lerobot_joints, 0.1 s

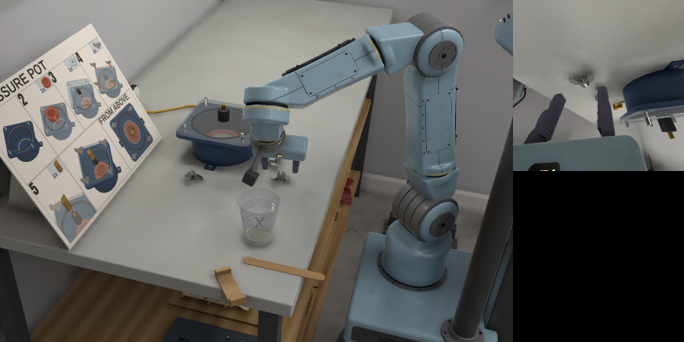R joints -42 5 -9 108 -50 94 94, 395 137 50, 6 -42 -91, 99 14 1, 51. Torso joints 255. Camera 132 1173 732, 22 -81 -55, -96 -29 3
{"j1.pos": -42.3, "j2.pos": 5.4, "j3.pos": -9.1, "j4.pos": 107.8, "j5.pos": -50.4, "j6.pos": 94.0, "j7.pos": 93.8, "grip.pos": 71, "t1.pos": 254.6}

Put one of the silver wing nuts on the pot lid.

{"j1.pos": -42.2, "j2.pos": 5.5, "j3.pos": -9.2, "j4.pos": 107.7, "j5.pos": -50.3, "j6.pos": 94.0, "j7.pos": 93.6, "grip.pos": 71, "t1.pos": 254.5}
